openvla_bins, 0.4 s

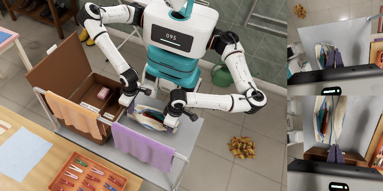R -64 77 1111, -2 58 81, -44 73 -53, 3. L 127 161 1055, -2 58 81, -44 72 -53, 5. Base. Camera 1066, 4 -61 -79

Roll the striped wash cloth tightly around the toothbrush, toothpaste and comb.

115 158 128 130 130 127 0 115 158 128 130 129 127 8 128 128 128
